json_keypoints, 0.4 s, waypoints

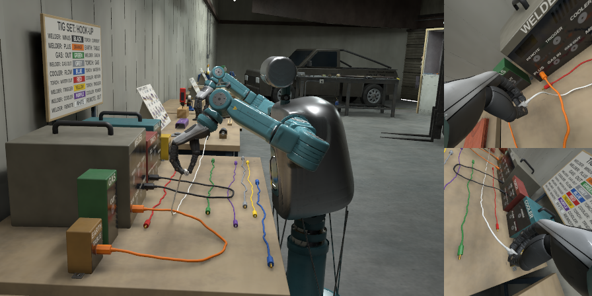R 492 -466 1037, 6 -4 -100, 65 76 1, 8, tips 16 33 124, 25 57 125, 7 57 125. L 467 484 996, -1 11 -99, -97 -24 -2, 9, tips 15 -33 124, 23 -57 125, 7 -57 125. Base. Camera 330 1707 1324, 2 -98 -21, -100 -3 3
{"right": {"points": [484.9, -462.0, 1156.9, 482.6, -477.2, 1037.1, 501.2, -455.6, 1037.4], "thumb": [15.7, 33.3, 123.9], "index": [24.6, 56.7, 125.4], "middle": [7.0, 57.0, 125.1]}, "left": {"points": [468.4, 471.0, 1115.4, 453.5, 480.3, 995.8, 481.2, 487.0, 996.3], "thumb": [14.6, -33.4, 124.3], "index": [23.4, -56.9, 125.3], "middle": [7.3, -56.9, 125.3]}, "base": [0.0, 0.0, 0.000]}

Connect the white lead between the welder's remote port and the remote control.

{"right": {"points": [482.5, -456.1, 1161.9, 484.4, -468.0, 1042.1, 495.6, -451.5, 1042.3], "thumb": [18.4, 52.4, 117.8], "index": [21.8, 46.8, 121.3], "middle": [5.6, 48.2, 120.7]}, "left": {"points": [467.5, 439.9, 1159.8, 456.5, 456.5, 1041.1, 476.5, 455.5, 1040.7], "thumb": [16.7, -52.9, 117.0], "index": [21.5, -46.5, 121.4], "middle": [6.1, -47.0, 120.9]}, "base": [0.0, 0.3, 0.000]}
